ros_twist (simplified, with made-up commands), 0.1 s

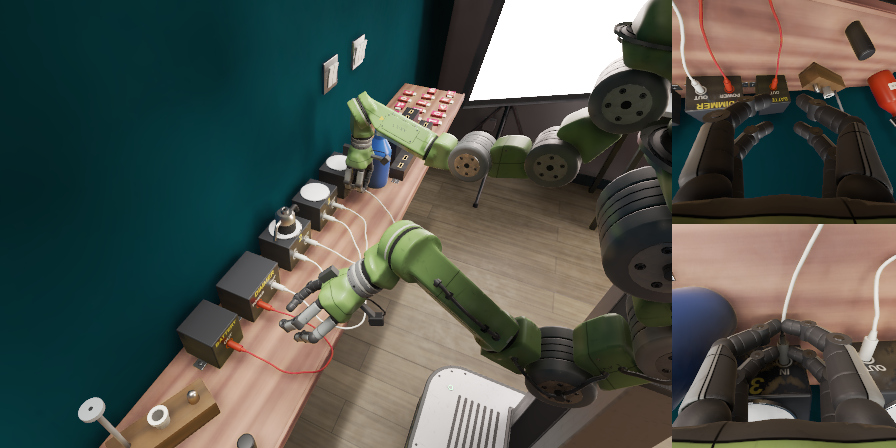R 605 -277 45, 0 0 -100, 3 100 0, 0, tips 18 -9 144, 18 5 142, -18 10 144, -18 -12 145. L 496 290 167, 63 33 -70, -24 95 23, 26, tips 19 21 146, 18 -21 147, -18 -21 146, -18 20 147. Base. Camera 276 621 766, 30 -67 -68, -91 -42 2

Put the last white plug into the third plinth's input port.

right_twist: {linear: {x: -0.024, y: 0.006, z: 0.000}, angular: {x: 0.00, y: 0.00, z: 0.00}}
right_gripper: {position: 0.000}
right_thumb: {thumb_x: 0.000, thumb_y: 0.000, thumb_z: 0.000}
right_index: {index_x: 0.000, index_y: 0.000, index_z: 0.000}
right_middle: {middle_x: 0.000, middle_y: 0.000, middle_z: 0.000}
right_ring: {ring_x: 0.000, ring_y: 0.000, ring_z: 0.000}
left_twist: {linear: {x: -0.004, y: 0.001, z: 0.001}, angular: {x: 0.00, y: 0.00, z: 0.00}}
left_gripper: {position: 0.026}
left_thumb: {thumb_x: 0.000, thumb_y: 0.000, thumb_z: 0.000}
left_index: {index_x: 0.000, index_y: 0.000, index_z: 0.000}
left_middle: {middle_x: 0.000, middle_y: 0.000, middle_z: 0.000}
left_ring: {ring_x: 0.000, ring_y: 0.000, ring_z: 0.000}
cmd_vel: {linear: {x: 0.000, y: 0.000}, angular: {z: 0.00}}
